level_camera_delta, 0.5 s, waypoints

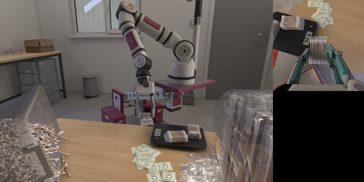R 38 353 783, 3 89 -46, -100 0 -7, 52. Camera 429, 0 29 96, 100 1 0

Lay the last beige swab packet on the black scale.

R601515472499502500485
